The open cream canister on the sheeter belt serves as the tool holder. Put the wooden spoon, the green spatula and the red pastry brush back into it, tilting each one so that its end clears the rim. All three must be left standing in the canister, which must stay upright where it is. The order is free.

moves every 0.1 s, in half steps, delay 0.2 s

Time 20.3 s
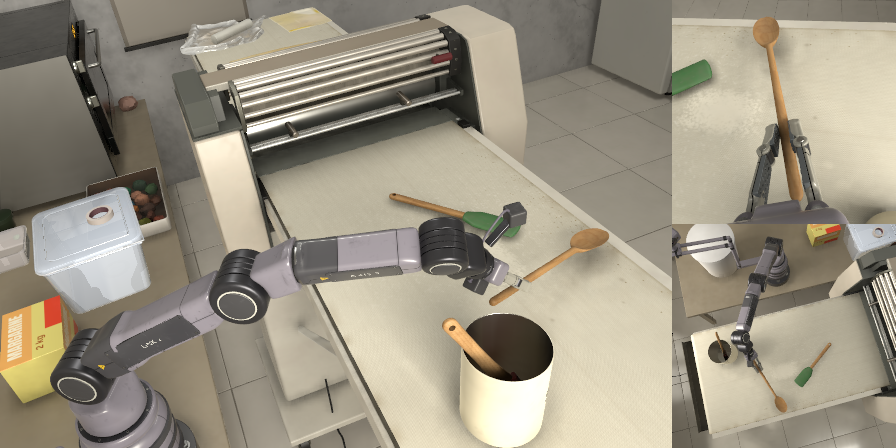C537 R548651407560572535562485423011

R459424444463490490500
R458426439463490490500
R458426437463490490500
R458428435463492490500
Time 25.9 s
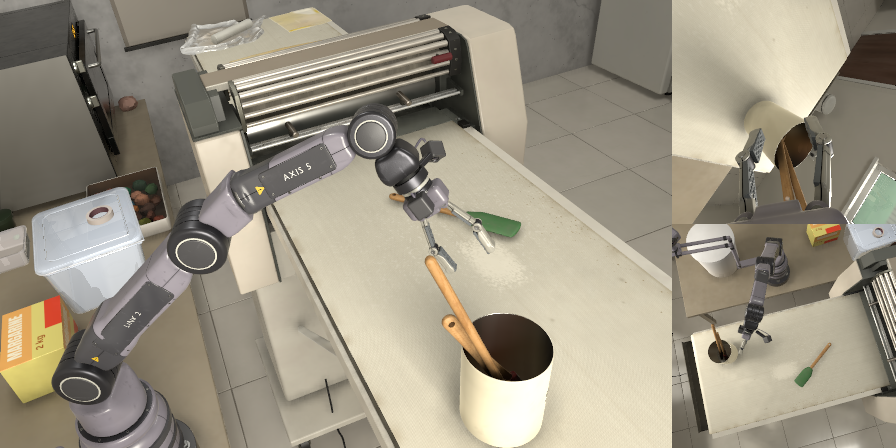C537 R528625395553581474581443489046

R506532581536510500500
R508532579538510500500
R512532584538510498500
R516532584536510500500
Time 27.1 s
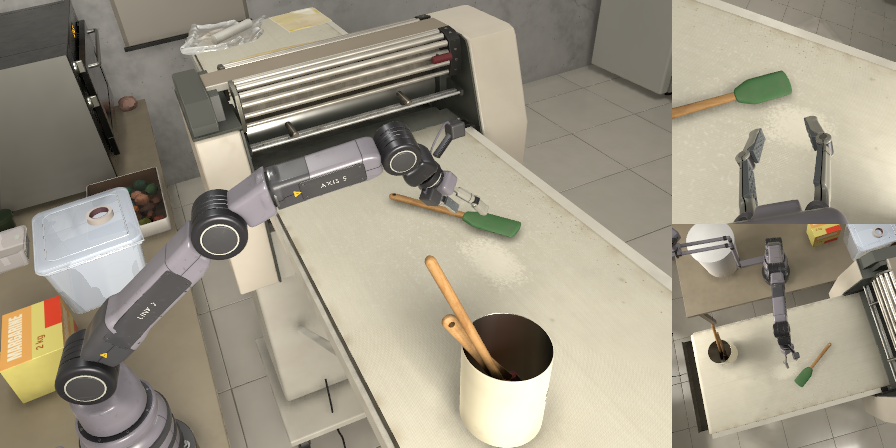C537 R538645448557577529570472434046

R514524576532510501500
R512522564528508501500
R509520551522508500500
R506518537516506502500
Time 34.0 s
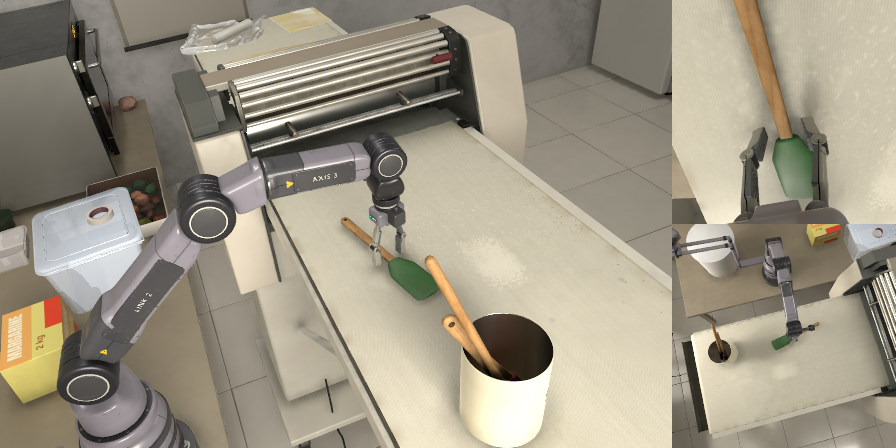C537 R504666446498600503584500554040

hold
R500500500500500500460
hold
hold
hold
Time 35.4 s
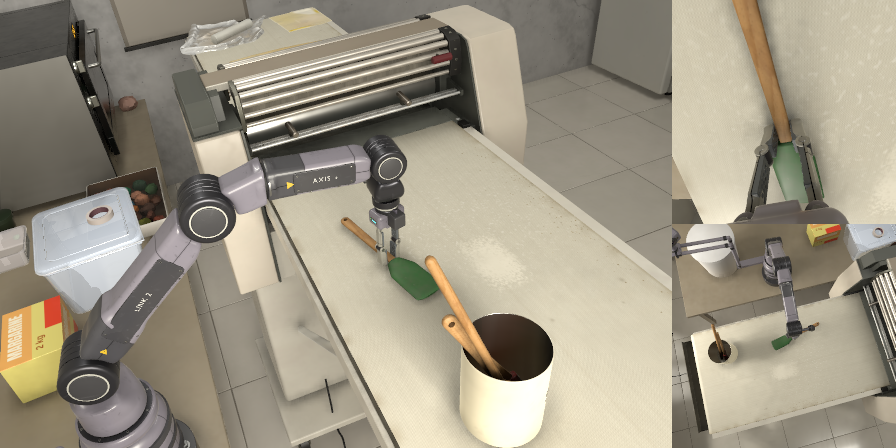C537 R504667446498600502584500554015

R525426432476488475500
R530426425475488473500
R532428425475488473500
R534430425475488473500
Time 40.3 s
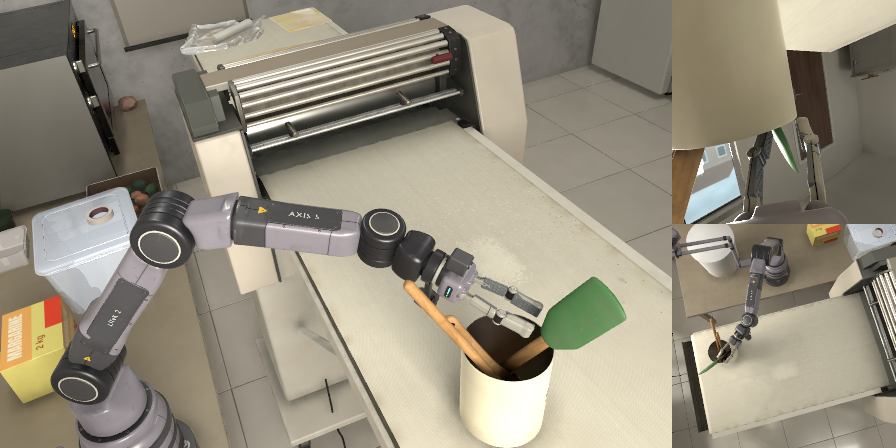C537 R541633372581528449551508586028

R468482535500500500540
R458478558500500502540
R452478574500500502540
R448478579500500500540
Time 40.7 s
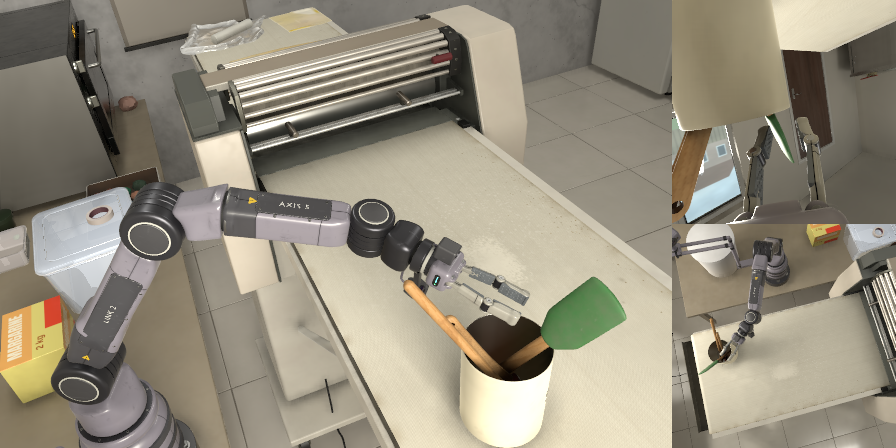C537 R536630377581528449551508586028

R448480577500500500540
R453482570500500500540
R460484562500500500540
R467488549500500500540
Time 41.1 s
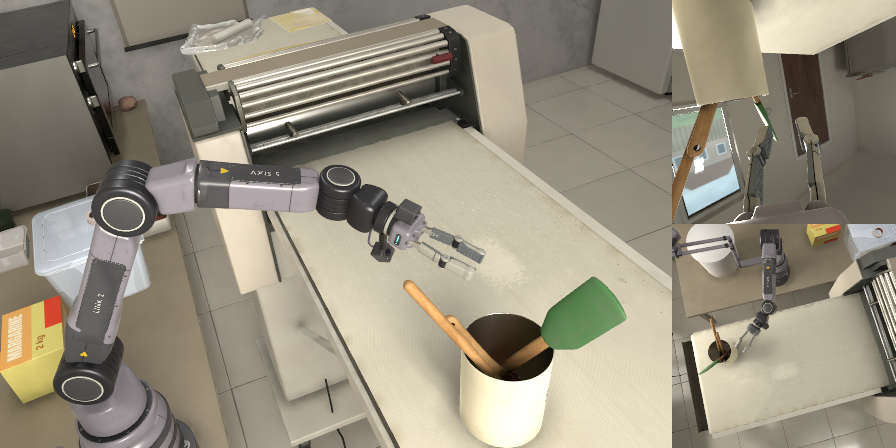C537 R526626393581529449551509586029

R476492536500500500540
R486496519500500500540
R495498506500500500535
R500500500
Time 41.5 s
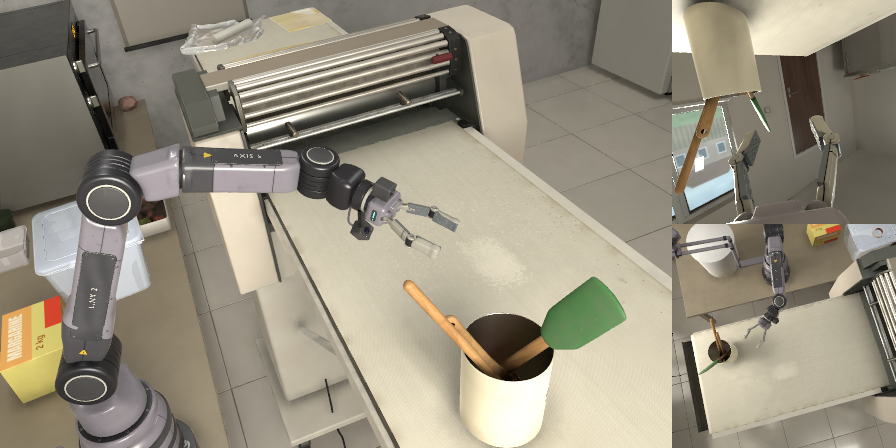C537 R520623403581528449551509586061

hold
hold
hold
hold
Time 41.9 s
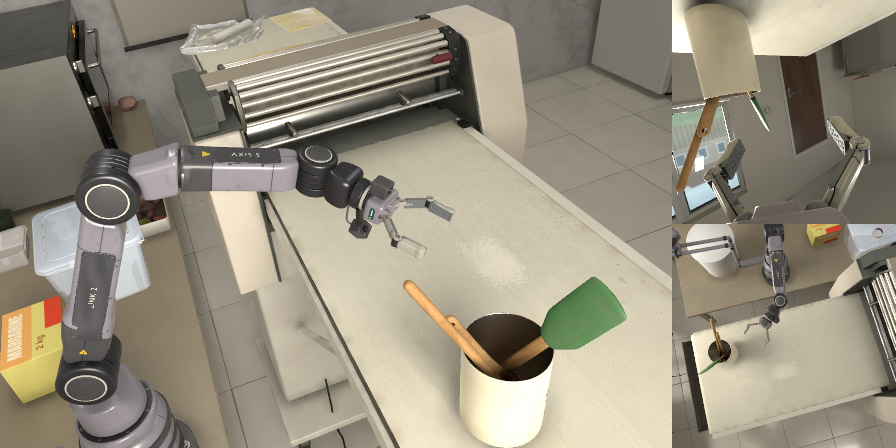C537 R520623403581528449551509586091

hold
hold
hold
hold
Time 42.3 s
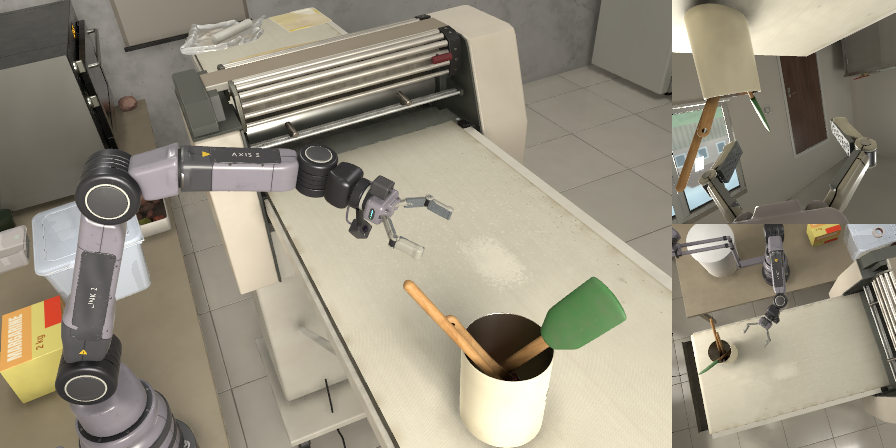C537 R520623403581528449551509586092

hold
hold
hold
hold
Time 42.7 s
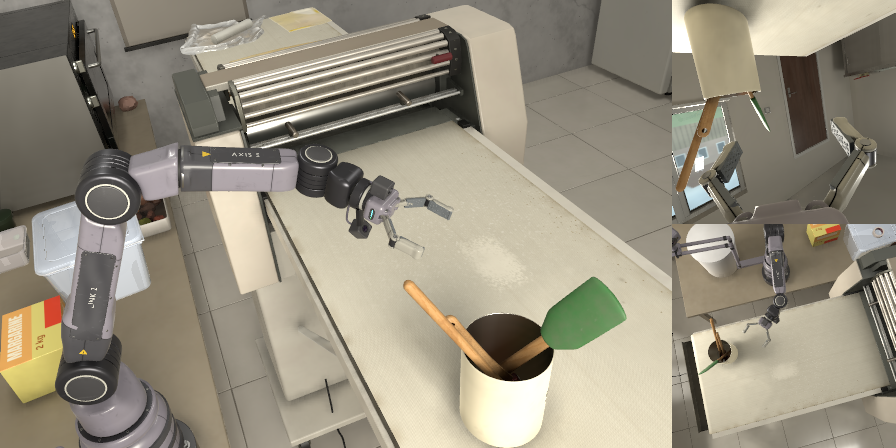C537 R520623403581528449551509586092

done
